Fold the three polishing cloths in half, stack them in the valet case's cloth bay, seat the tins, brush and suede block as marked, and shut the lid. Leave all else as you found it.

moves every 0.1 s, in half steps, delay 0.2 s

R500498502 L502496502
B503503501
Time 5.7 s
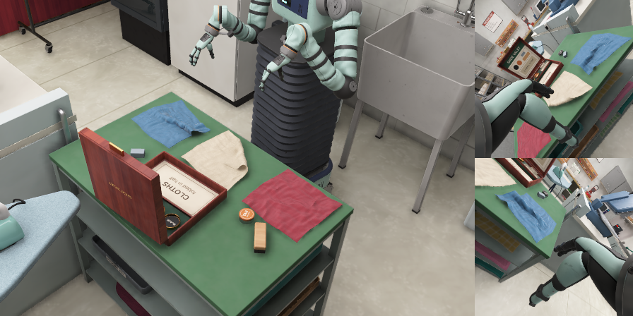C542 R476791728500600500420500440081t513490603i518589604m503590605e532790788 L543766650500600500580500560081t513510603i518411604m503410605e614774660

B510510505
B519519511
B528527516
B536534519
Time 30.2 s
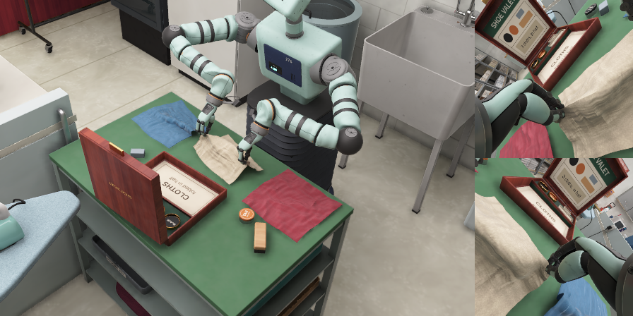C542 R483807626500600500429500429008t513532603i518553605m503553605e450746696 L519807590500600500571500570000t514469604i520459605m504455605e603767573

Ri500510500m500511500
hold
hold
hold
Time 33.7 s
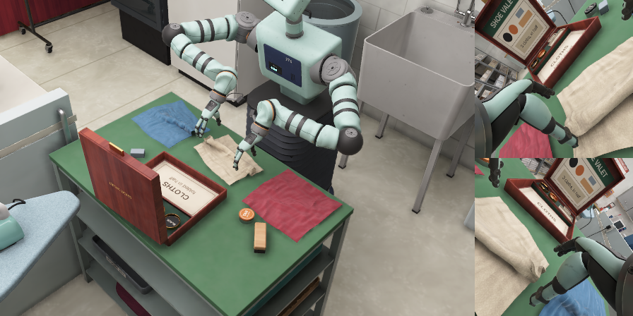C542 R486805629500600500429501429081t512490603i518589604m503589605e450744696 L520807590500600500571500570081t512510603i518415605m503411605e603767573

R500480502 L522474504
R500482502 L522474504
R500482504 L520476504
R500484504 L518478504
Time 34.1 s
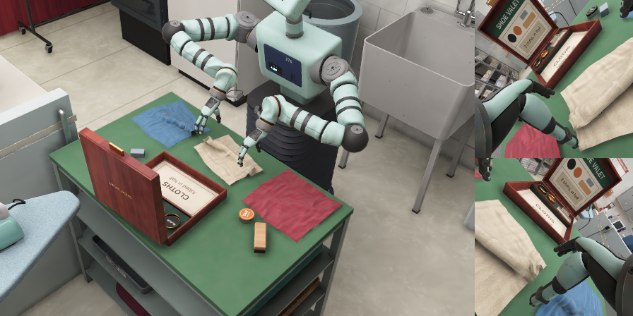C542 R486801629500600500429500430081t512489603i518589604m503589605e450741697 L524802590500600500571500570081t512511603i518414605m503410605e608763572

R500490502 L512484503
R500494502
hold
hold
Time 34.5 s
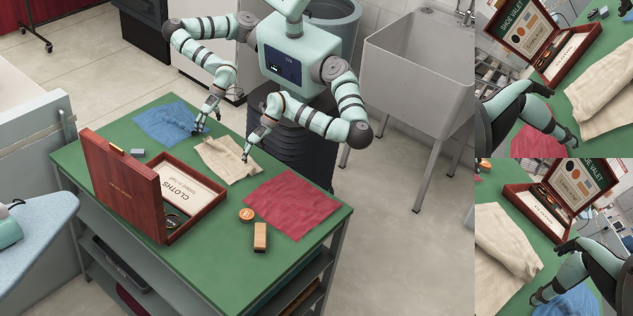C542 R486800629500600500429500430081t512489603i518589604m503589605e450740697 L527799591500600500571500570081t512511603i518414605m503410605e610760572

L500496502
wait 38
R500504502504500496500 L486504498505500494500
R498512500509500491500 L468512494511498489500
R494520497514498483500 L453520493516498486500
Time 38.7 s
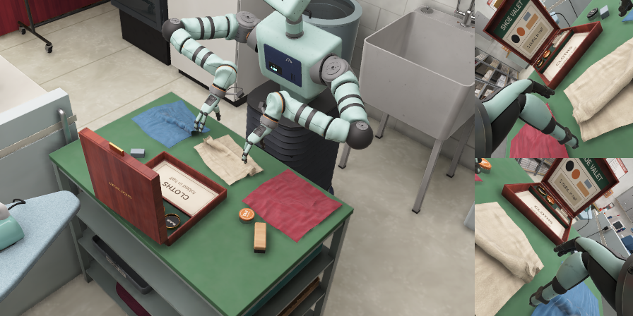C542 R486799629500600500429500429081t512489603i518589604m503589605e450740698 L527799590500600500571500570081t512511603i518414605m503410605e610760572

R492526497518496480500 L445528490518498482500
R494540499516498484500 L453540491516498486500
R496552500509500489500 L466550494511498491500
R500550500 L484548498
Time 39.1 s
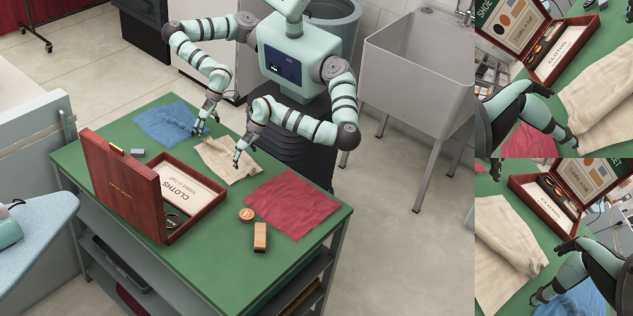C542 R485806629513598513431518430081t512489603i518589604m503589605e450745698 L516806588513598513569482570081t512511603i518414605m503410605e596764573

R502542502502500500500 L498542502500500500500
R502530502 L502532502
R500522500 L502522500
R496514496 L500512498
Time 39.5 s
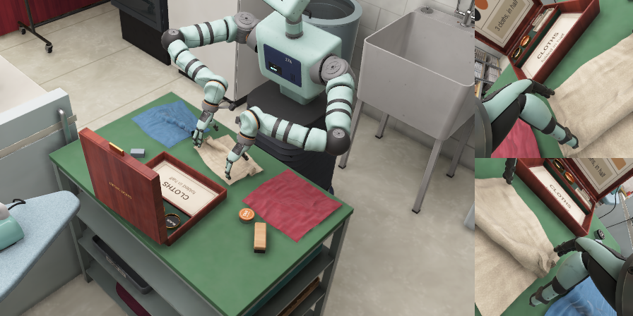C542 R485816629516597517432523430081t512489603i518589604m503589605e450751697 L513816588516597517568477570081t512511603i518414605m503410605e593769574

R491508489 L501508494
R484508478 L502508486
R478506467500500498500m501506500 L500506480
R476504461m501512499 L501506476m498496500
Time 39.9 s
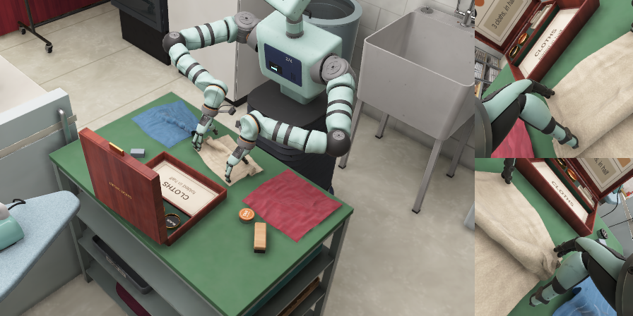C542 R483819627515598516432522430081t512489603i518589604m503582606e451754696 L513819587515598516568478570081t512511603i518414605m504412605e594772574

R474504459i500503499m501515499 L501506474m497494500
R476504459m501517498 L501504474m497491500
R476504461i500505498m501518498 L501504472i500495498m496489499
R474506461m501519497 L501506472i500494498m496488499
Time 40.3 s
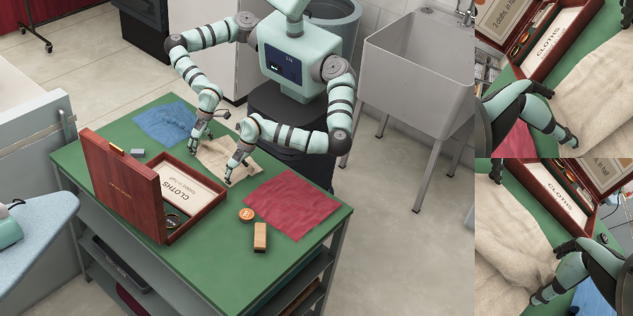C542 R479819621515598516432522430081t512489603i517586605m503580606e452755693 L512819584515598516569478570081t512511603i518415605m506417605e595772574

R474504463i500504499m501521497 L501504474i500496499m495487499
R479496469i500501500m501522496 L502496478m495486498
R485484476i500498501m501523496 L502484482m495485498
R491464487m501516495 L501464490m496489497
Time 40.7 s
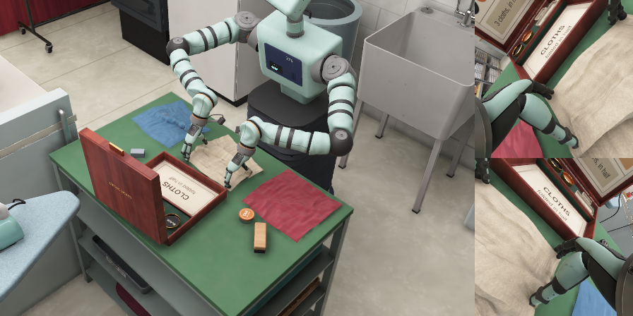C542 R474819613515598516432522430081t512489603i518591603m503582606e454756689 L512819579515598516569478570081t512511603i518411604m505416606e595772574

R502442500m500496501 L504442502m501500500
R511426513496500502500m499489502 L510428515498500502500m503507501
R521422525495498506500m499488502 L518424522496500504500
R541436543491500509500m499493501 L532436538491500509500m502505501
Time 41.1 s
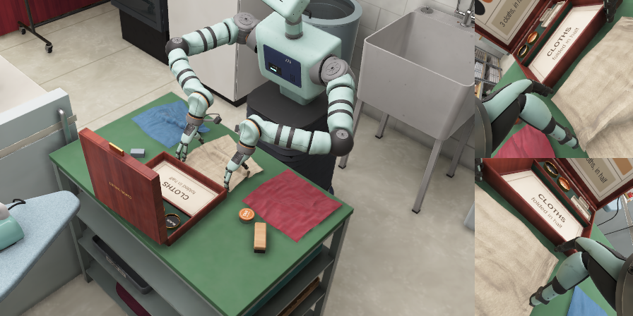C542 R472812609516597516432523430081t512489603i517589604m504602603e454753688 L512812576516597516568477570081t512511603i518410604m500402604e596767573

R560452559487500513500m500497501 L544452553484500514500
R563462563484500514500 L546460557484500514500
R558466559486500515500 L544466553487500513500
R543476545491500511500 L534476540491500509500
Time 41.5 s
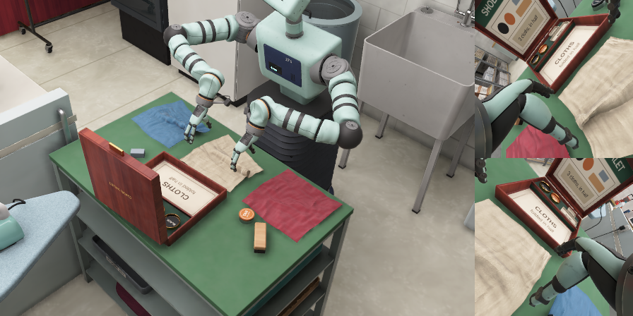C542 R480799617509599509431512429081t512489603i517589604m503590605e452742693 L519799583508599508569488571081t512511603i518410604m504410605e602759572

R529484529495500506500 L521484527495500506500
R514490516498500502500 L510490515498500502500
hold
R502498502
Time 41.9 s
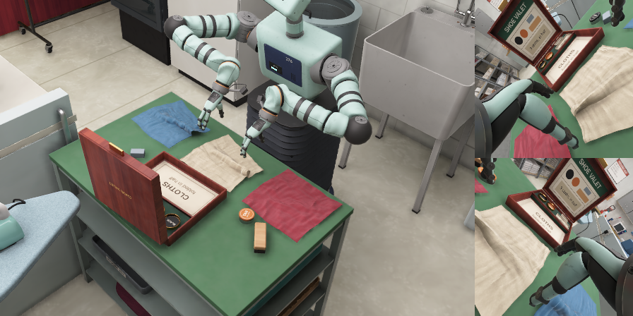C542 R490793627500600500431500428081t512489603i518589604m504590605e453735695 L526793592500600500570500572081t512511603i518410604m504410605e607754571

hold
hold
hold
hold
hold
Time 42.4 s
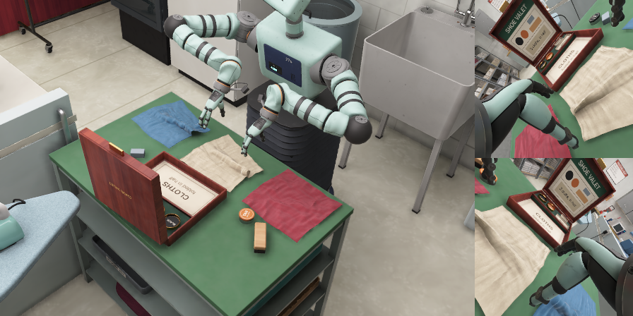C542 R490793627500600500431500428081t512489603i517589604m504590605e453735695 L526793593501600500570499572081t512511603i518410604m504410605e607754571

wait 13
R494512497500502500500t500504502i500496501m500496500 L492512497t500491501i500508501m500505500
R489528493t500509503i500497501m500498500 L483528490498502502500t500485501i500513501m500511500
R485536488500504502500t500503501i500499500 L477536485498504502500t500485501i500514501m500512500
R483538488500504502500i500499500m500498500 L478538483500504500500t500488500i500512500m500512500
R483538488498504500500 L478538483500504500500t500488500i500512500m500512500
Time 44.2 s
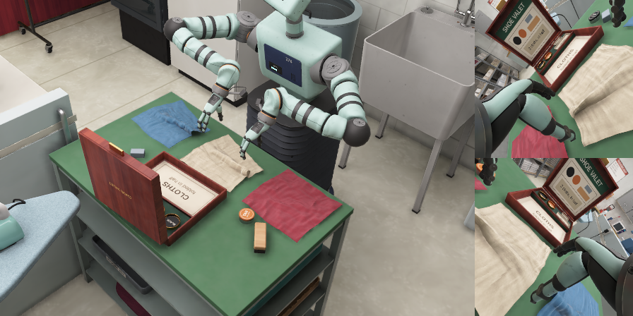C542 R488798626500600500430500429080t512494605i517586605m504587605e452737694 L524798591500600500571500571068t513500604i518421605m504418605e606757572

R485538490498504500500 L477538485498504502500t500495500i500505500m500512500
R487538490498504502500 L481538488498504502500t500495500i500505500m500505500
R489534493498504502500 L485536490500504502500t500501500i500501500m500502500
R492530495 L489530495t500496500i500504500
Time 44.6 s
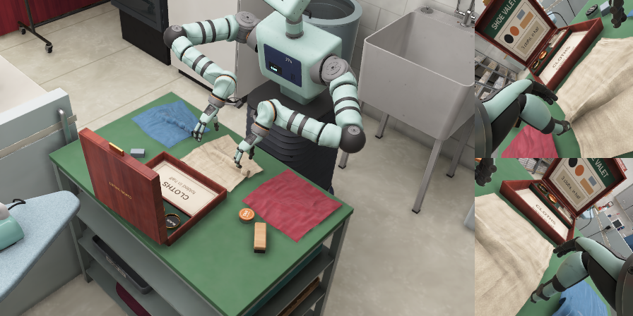C542 R485807623500600500427500431080t512493604i517585605m504586605e452744693 L519807587500600500573500569044t512489605i518433605m504432605e604764572

R496528498 L494526497t500499500i500501500m500503500
R498526500500500500500 L498526500498500500500t500496500i500503500m500502500
R500526502 L500526502t501490499i500507499m500505499
R500526502 L500524502t500499500i500499500m500501500
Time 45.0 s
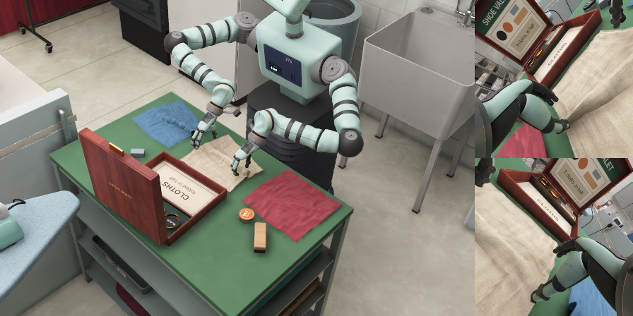C542 R483815621499600500426499432080t512493604i517585605m504585605e453751691 L516815585500600499574501568039t513486605i518436606m504435605e604771574

R502524502 L500522502t500502500i500498500
R502518502 L502518502i500496500
R502514502 L502514502t500503500
L500506502
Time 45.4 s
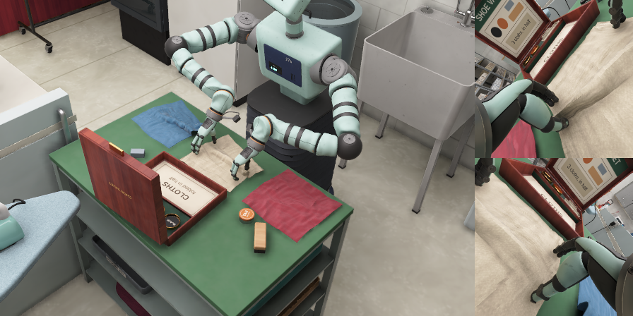C542 R483821621499600500426499432080t512493604i517585605m504585605e453755691 L516821585500600499574501568036t513485604i518436605m504436605e604774574

hold
Rt501500500 L500504502
hold
R500504502t501504500i500496500m500496500 Lt500498500i500502500m500502500
Rt501510500i500491500m500491500 Lt500496500i500504500m500505500
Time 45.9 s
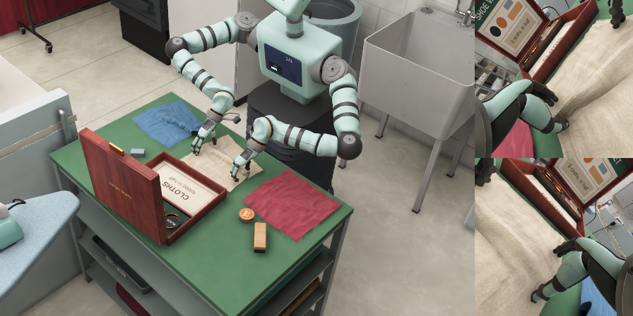C542 R483821621499600499426499432080t512493604i517585605m503586605e453756691 L516821585500600499574501568037t512485604i518435605m504436605e604775575

R500506502t501514500i500488500m500487500 Li500504500
Rt500515501i500488500m500498501 Lt501495500i500505500m500502500
R498508502t500501501i500488500 Li500504500m500499500
Ri500488500 Li500504500
Rt501512500i500496500m500497500 Lt501495500i500503500
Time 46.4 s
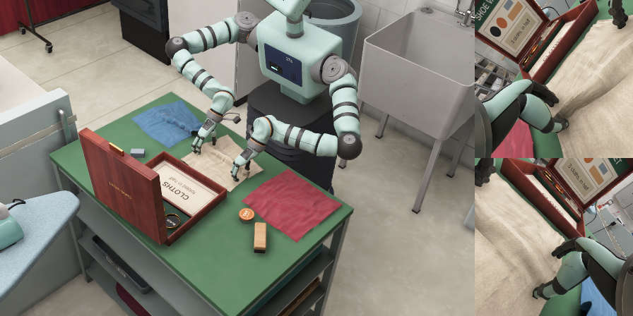C542 R483821621499600499426499432066t512499604i517573605m503582605e453756691 L516821585500600499574501567033t512484604i518440605m503437605e604775575

R500510504t502531497i500487498m500491500
Rt503548490i500477494m500485499 Lt501493499i500504499m500502500
R498512502t504551487i500473493m500483499 Lt503475493i500515495m500509498
Rt505547483i500480493m500482497 Lt505462483i499524490m500515495
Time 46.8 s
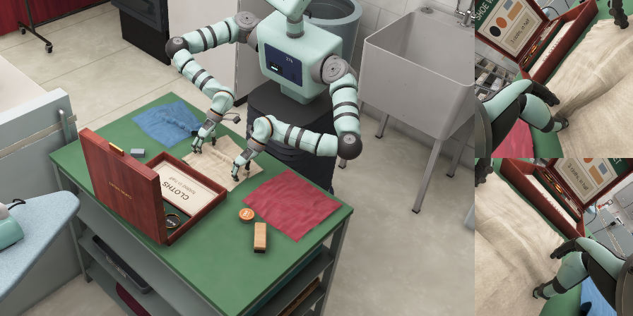C542 R483821621499600499426499432061t512500604i517567605m503580605e453756691 L516821585500600499574501567031t512483605i518443605m503436605e604775575

Rt504529485i499484494m500481496 Lt505461480i499523489m501516495
Rt503517492i499487496m500485499 Lt504474485i498518491m501512497
Rt502509497i498490497m500489500 Lt503482491i497516493m500505499
Rt502503500i497493499m500493501 Lt503488495i498513495m500503500
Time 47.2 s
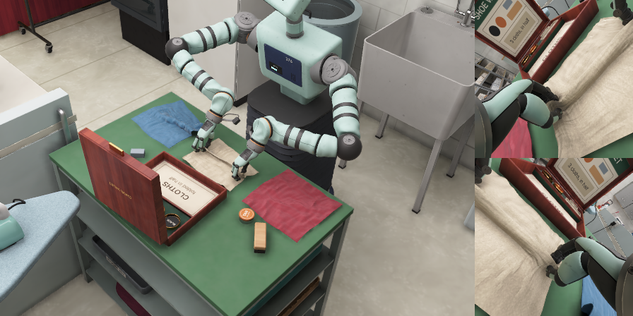C542 R482822620499600499426498432006t513537599i519547601m503564602e453756691 L516822585500600499574501567000t513463599i519453602m504448602e604775575

Rt501497502i498495500m500498501 Lt502494498i498510497m500502500
Rt501495503i499496500m501499501 Lt501499501i499507499m500501501
Rt501495503i499497500 Lt502502502i500506499m500500501
Rt501498501i499496499m500499500 Lt502500501i500506498m500501500
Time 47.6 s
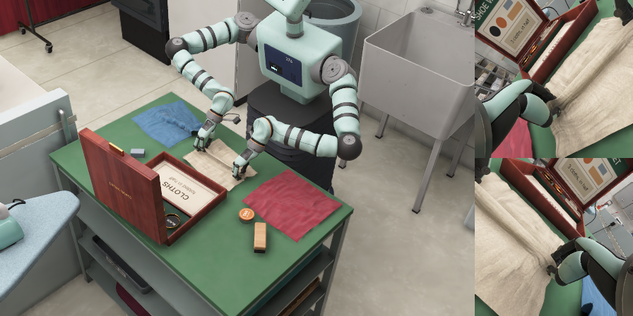C542 R483822621499600498426498432003t512537600i518548604m503556604e453756691 L516822585499600499574501567000t512462600i517453604m504448603e604775575

R501502506t501505499i499492498m500497500 L502500502t502494499i499509497m500503500
R501496508t501508497i499491497m500496499 L502496502t502493498m500503499
Rt501508497i499491497 Li499509497m500503499
R500496504i499491497m500497500 L502496502t502492497i499510496m500504499
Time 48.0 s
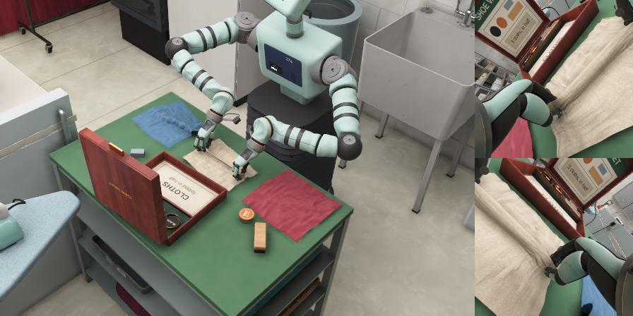C542 R483822621499600499426498432005t513534602i518547604m504555604e453756691 L516821585499600499574501567000t512464602i518454604m504448604e604775575

Rt501508497m500498500
R502496502t501509497m500498500
Ri500490496m500498499 Li499510496
Rt502510496
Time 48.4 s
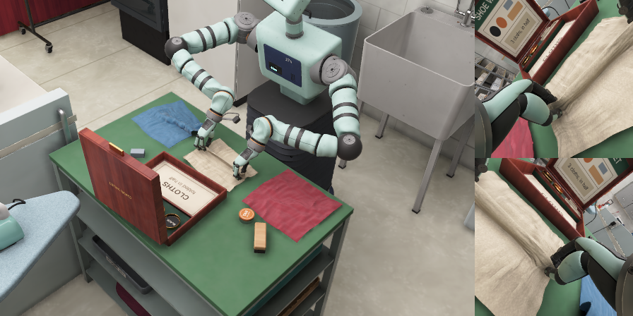C542 R483821621499600499426499432002t513534602i517545605m504552604e453755691 L516821585500600499574501567000t512464602i518454605m503450604e604775575

Rm500498499 Lm500503499
Lt503491497i500511496
hold
R500496502 L502494502
R500484502 L502484502m500504499
R502470502 L500470502t502490496
R502452502 L500454502
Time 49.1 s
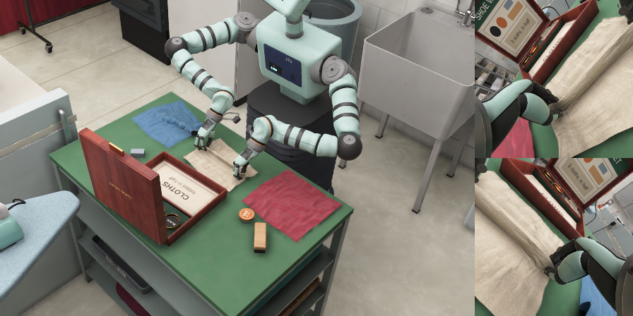C542 R483821621499600499426499432002t514534603i519545605m504552604e453755691 L516821585500600499574501568000t513465602i519455605m503450604e604774575

R502442502500500498500 L500444502502500498500i498511496
R500448502 L502448502
R500462502m500498500 L500460502t502489496
R502480502502500500500 L500478502m500503498
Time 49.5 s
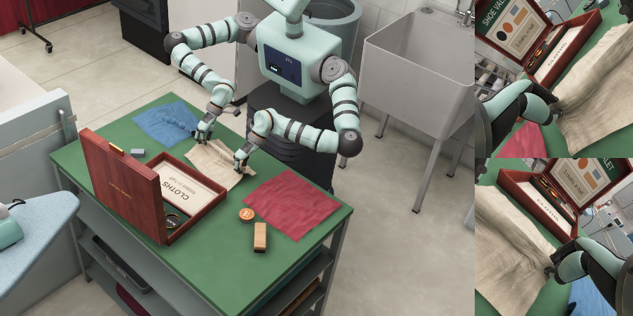C542 R483810621500600499426499432002t514534603i519545605m504551604e452748692 L516811585500600500574500568000t513465603i519455605m503451604e603768573

R502492502 Li498511495
Rt501511496 Lt502488495
Lm501503499
hold
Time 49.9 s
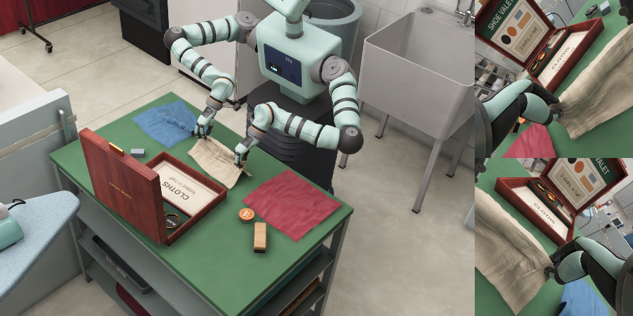C542 R483807621500600500426500432002t514534603i519545605m504551604e452746692 L516807585500600500574500567000t513465603i519456606m503452604e603766573

R500492502i498490496m500498499 L500490502
R498474502e500482504 L500474502
R491458495500498500500e499474506 L492458497
R470456481500494500500 L477454487500494500500
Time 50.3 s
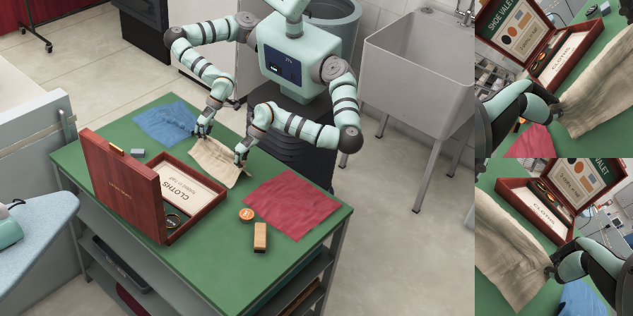C542 R483805621500600500426500432001t513534603i518545605m504551604e452744693 L516805585500600500574500567000t513465603i519456605m504452604e603765572

R447464466500490500500 L460462477500490500500
R430484456498488500500 L449484470500486500500
R427504452498486500500 L445504466498486500500
R431512450498488502500 L448510464498488502500
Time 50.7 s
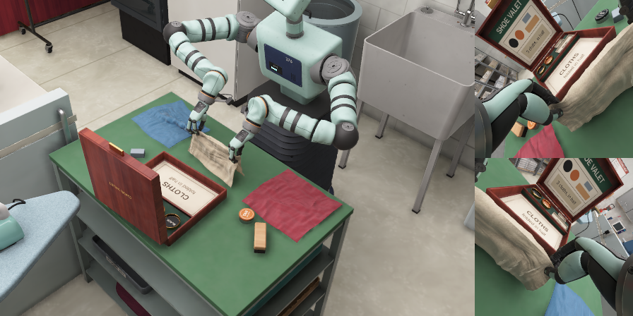C542 R474798615500600501430500428001t513534603i518545605m504550604e451742695 L510798581501600500570499571000t513465603i519456605m504452604e598761572

R437514449498490502500 L452512460498490504500
R445516450496494504500 L455516455496494504500
R453518448493498505500 L455518449493498505500
R457520449491500507500 L458520447491500507500
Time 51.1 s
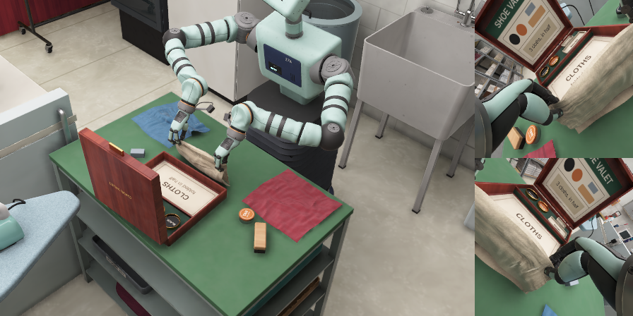C542 R459801603500600500436500423001t513534603i518545605m503550604e451748694 L498801572500600500564500577000t513465603i519456605m504452604e587764574

R459522451491500507500 L459524449491502507500
R463526454489500509500 L463528454489502509500
R464528458489500511500 L465528456487500511500
R466528460489500511500e528526467 L466528458489500509500
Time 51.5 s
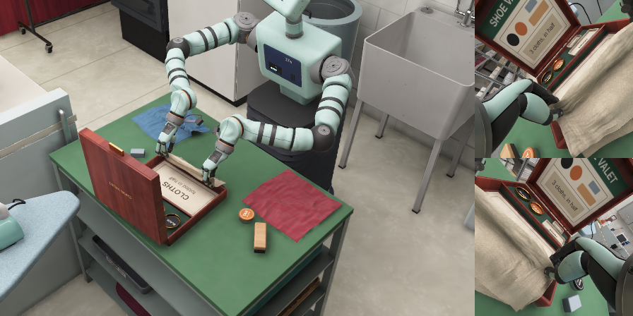C542 R448807590495600494437492423001t513534603i518545605m504550604e456756685 L487807558495600494564508577000t513465603i519456605m504452604e579769577

R468526462489500509500e530524465 L470526462489500509500
R474522467489500507500e532524467 L474520467489500509500
R479518471491500507500 L477518471491500507500
R479514473493500505500 L479514473493500505500
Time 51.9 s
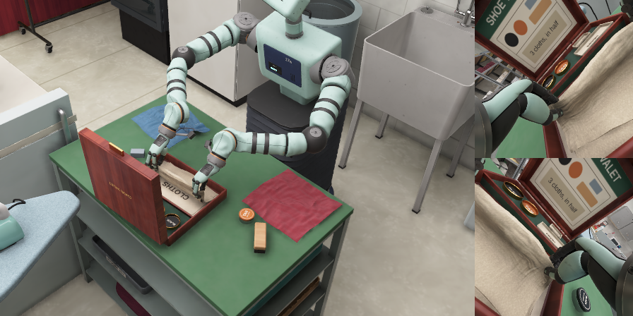C542 R440813581489598487438483424001t513534603i518545605m504550604e462760679 L479813549489598486563517576000t513465603i519456605m504452604e574772580

R479514475493502505500 L479514473494500503500
R482512478 L481512476494500503500
R486508482496500504500 L486510480496500504500
R495502493 L493502491498500504500
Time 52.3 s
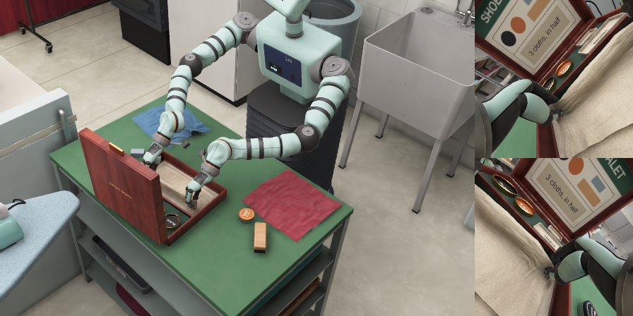C542 R435817574486598483438478425001t513534603i518545605m504550604e470764672 L474816543487598482562522575000t513465603i519456605m504452604e568773583

R502498502
hold
hold
Rt501510497i499491497m500501500 Lt501490496i498509496m500502499
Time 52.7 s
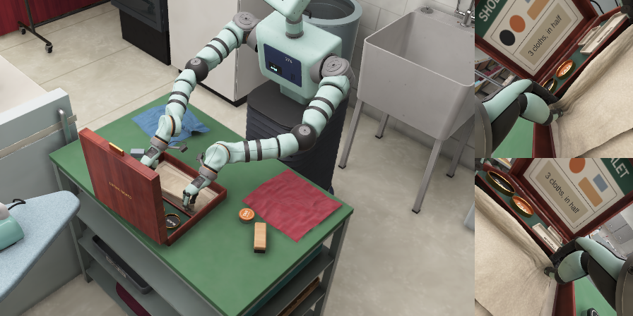C542 R434817573485597481438476425001t513534603i518545605m504550603e474765669 L473817541485597481562524575000t513465603i519456605m504452604e567773584

R505496507t500494502i500506502m500512503 L504496504t500506502i499494501m499489502
R505494509t499470503i500530502m500525504 L504494504t500531503i501469502m499471503
R503492508t500457500i500542499m500537502 L504492504t500542501i501458499m500467502
R503486506t500464498i499535497m500535499 L502486502t500537498i499465497m500465498
R503478506m500529496 L502478502m501475496
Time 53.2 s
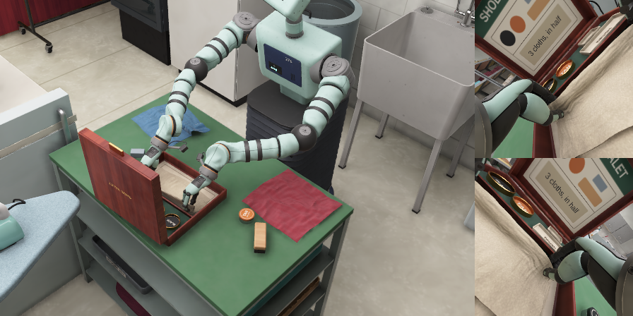C542 R434817573485597481438476425017t513526605i519555607m503556605e473765670 L473817542485597481562524575016t513473605i519446607m503443606e568773584

R503464506t500492498i499511496m500519495 L502466502502500498500i498489497m501481495
R505456507502500498500i500504499m500508498 L504458504i499496498m500492498
R507458507i500501500m500496501 L505458507i500499500m500502501
R505464509m500493502 L505462507m500506502
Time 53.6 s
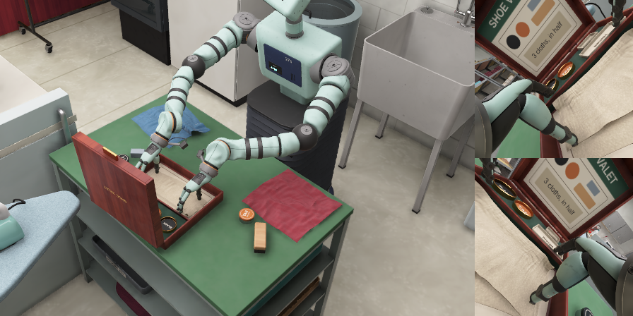C542 R434813573485597481438476425081t513491604i518588604m503595604e470762672 L473813542486597482562523575081t513509604i518411604m504407604e568771583

R503476506m500494502 L504476504
hold
R502496504 L500496502
hold
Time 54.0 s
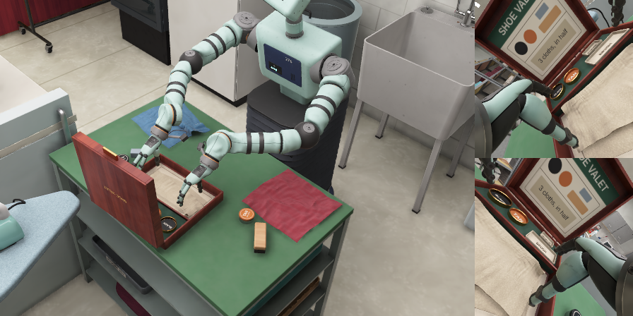C542 R435806574485597482438477425081t513489603i518588604m503591605e468759673 L474806543486597482562523575081t513511603i518410604m504409605e569769581

hold
hold
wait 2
R505496509
hold
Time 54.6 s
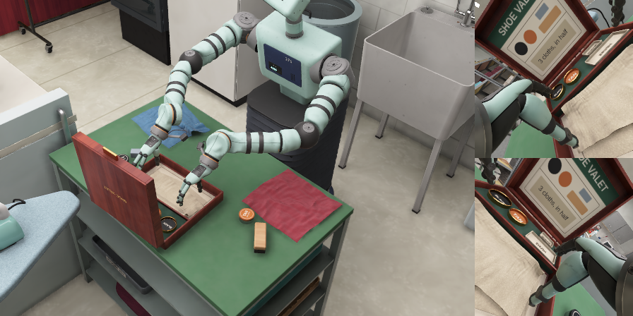C542 R435806574485597482438477425081t513489603i518588605m503590605e468759673 L474806543486597482562523575081t513511603i518410604m504410605e569769582

hold
hold
hold
hold
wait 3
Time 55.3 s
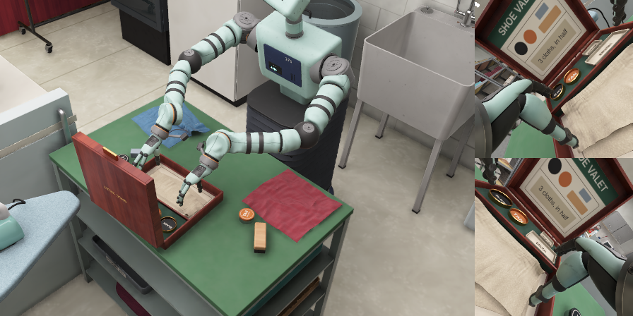C542 R435806574485597482438477425081t513489603i518588605m503590605e467759674 L474806543486597482562523575081t513511603i518410604m504410605e569769582

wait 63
R503490512502500498500 L502496504507500495500t500494501i500506501m500505500
R504482521 L499496508511500489500m500506500
R503474527504498496500 L496496514516500486500t500496501m500505500
R502468532507498495500 L496496516522500484500
R504466537507500495500e477476524 L496498514524498481500
